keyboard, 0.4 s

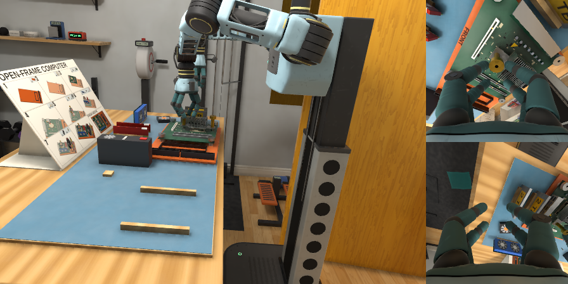R -61 228 1355, 0 100 -1, 31 -1 -95, 30, tips 19 -23 131, 19 23 131, -19 23 131, -19 -23 131. L -82 296 1086, 4 100 -7, 83 0 55, 24, tips 19 20 131, 19 -21 131, -19 -20 131, -19 20 131. Base. Camera 396, 2 35 94, 100 -6 0

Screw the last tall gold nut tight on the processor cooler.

L> a2 s1 e9 x17 thumb 0 -3 -1 index 0 6 -2 middle 0 6 -2 ring 0 -6 -2
